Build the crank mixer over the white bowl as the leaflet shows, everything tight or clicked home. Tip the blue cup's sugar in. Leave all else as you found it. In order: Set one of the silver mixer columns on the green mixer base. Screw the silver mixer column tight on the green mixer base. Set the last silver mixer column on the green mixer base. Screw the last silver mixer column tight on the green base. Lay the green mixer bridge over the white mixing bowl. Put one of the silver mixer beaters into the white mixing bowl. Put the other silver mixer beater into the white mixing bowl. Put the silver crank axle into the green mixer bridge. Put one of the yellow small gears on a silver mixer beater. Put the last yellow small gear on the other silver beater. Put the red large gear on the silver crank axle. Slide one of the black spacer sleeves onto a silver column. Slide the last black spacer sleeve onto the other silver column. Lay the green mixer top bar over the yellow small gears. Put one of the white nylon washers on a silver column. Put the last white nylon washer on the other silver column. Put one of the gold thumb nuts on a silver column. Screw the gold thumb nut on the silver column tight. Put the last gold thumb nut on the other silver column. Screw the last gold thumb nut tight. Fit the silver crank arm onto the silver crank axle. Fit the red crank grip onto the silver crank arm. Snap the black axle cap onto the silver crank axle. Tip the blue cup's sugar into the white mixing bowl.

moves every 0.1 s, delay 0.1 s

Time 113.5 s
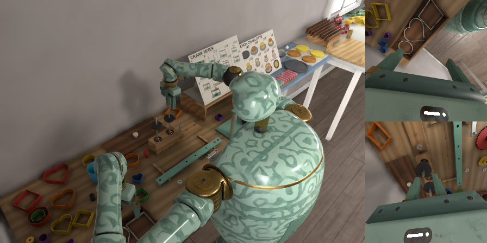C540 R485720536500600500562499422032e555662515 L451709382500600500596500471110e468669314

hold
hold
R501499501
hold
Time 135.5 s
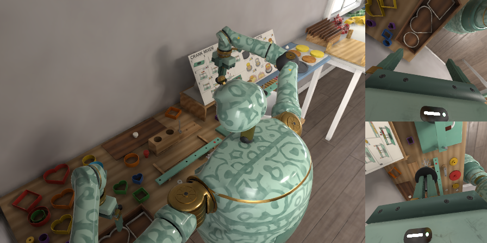C540 R550689556500600500566500425007e610645517 L438709370500600500596500471110e456670302

R550489520
R549494520500499499500
R550498520e519508494
R550499520501499500500e518512496
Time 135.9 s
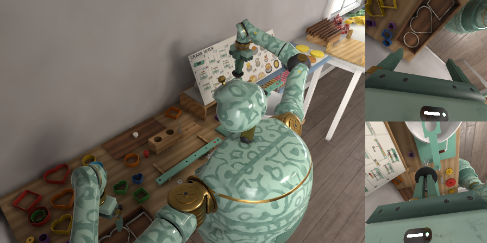C540 R572685564500600500567500426007e621646514 L438709370500600500596500471110e456670302

R549500520e514510497
R547501518
R541502516500499499500
R530504512
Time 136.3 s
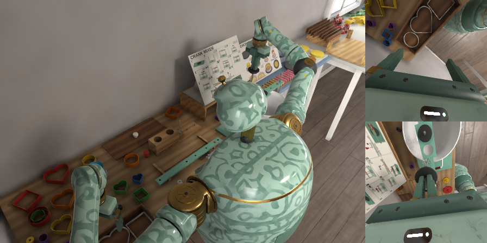C540 R591685572499600500568500426007e627650513 L439709371500600500596500471110e456669302

R518505507
R509503504
R503500501
hold
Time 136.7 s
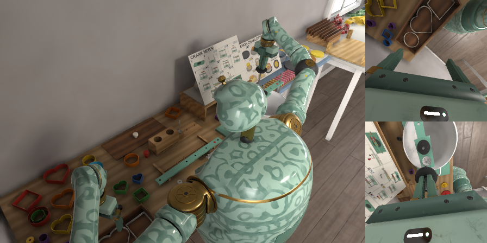C540 R602687577500600500568500427007e628651512 L438709370500600500596500471110e456669302

hold
hold
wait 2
R500502499
R500505497
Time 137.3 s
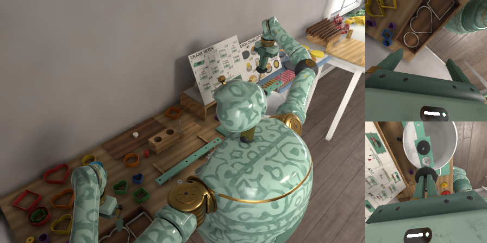C540 R602687577500600500568500427007e628651512 L438709370500600500596500471110e456669302

R501505497
R501504498
R500502498
hold
